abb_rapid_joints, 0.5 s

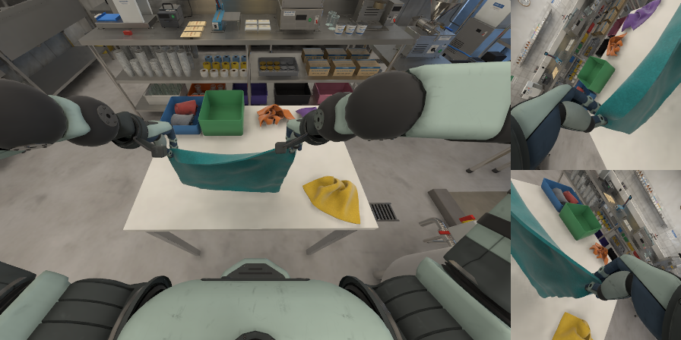R joints 145 33 72 129 68 -7 -2, 421 -95 1069, -1 0 -100, 99 17 0, 0, tips 13 36 104, 18 44 106, 4 40 105, -11 39 102. L joints 159 54 55 134 67 -9 -21, 412 217 1069, 0 1 -100, -99 15 1, 1, tips 11 -31 105, 18 -44 106, 6 -46 106, -11 -38 102. Torso joints 690. Base. Head 0 56. Camera 125 1 1411, 56 0 -83, 0 -100 0
T_ROB_R: MoveAbsJ [145.3,32.6,71.6,128.9,67.7,-6.8,-2.1], vmax, fine, tool0;
T_ROB_R: g_MoveTo 0.0;
T_ROB_R: Set_thumb [13.0,36.4,103.8];
T_ROB_R: Set_index [18.4,43.7,106.0];
T_ROB_R: Set_middle [3.6,40.5,105.0];
T_ROB_R: Set_ring [-10.7,38.6,102.4];
T_ROB_L: MoveAbsJ [159.3,54.2,55.1,134.2,67.5,-9.2,-21.0], vmax, fine, tool0;
T_ROB_L: g_MoveTo 0.9;
T_ROB_L: Set_thumb [10.8,-31.4,104.8];
T_ROB_L: Set_index [17.8,-44.2,105.8];
T_ROB_L: Set_middle [6.2,-45.6,106.0];
T_ROB_L: Set_ring [-10.8,-38.4,102.2];
Set_torso [690.0];
Set_base [0.0,0.0,0.0];
Set_head [0.0,56.0];

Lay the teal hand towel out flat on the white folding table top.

T_ROB_R: MoveAbsJ [142.0,32.6,69.6,134.5,65.8,-0.2,1.4], vmax, fine, tool0;
T_ROB_R: Set_thumb [18.0,69.8,82.9];
T_ROB_R: Set_index [15.1,19.3,92.5];
T_ROB_R: Set_middle [4.2,30.4,98.9];
T_ROB_R: Set_ring [-10.6,38.7,102.4];
T_ROB_L: MoveAbsJ [151.7,59.1,56.4,141.0,67.1,-0.4,-21.1], vmax, fine, tool0;
T_ROB_L: g_MoveTo 0.0;
T_ROB_L: Set_thumb [18.2,-69.6,81.9];
T_ROB_L: Set_index [15.8,-22.0,93.4];
T_ROB_L: Set_middle [4.1,-32.3,98.8];
T_ROB_L: Set_ring [-10.4,-38.6,102.5];
Set_base [-0.1,0.0,0.0];
